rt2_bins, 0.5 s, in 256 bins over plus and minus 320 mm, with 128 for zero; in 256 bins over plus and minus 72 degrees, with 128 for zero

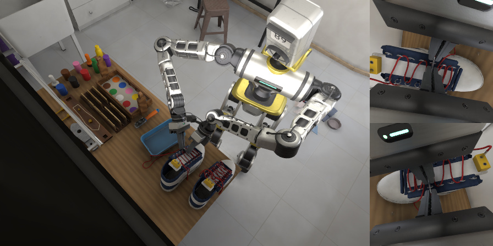R 436 -216 880, 60 49 -63, 78 -16 61, 3. L 440 -176 886, 57 -21 -79, -78 17 -60, 3. Base. Camera 824 -43 1859, -45 -20 -87, -49 87 5

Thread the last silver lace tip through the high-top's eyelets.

0 128 128 128 128 128 128 255 128 128 128 128 128 128 255 128 128 128
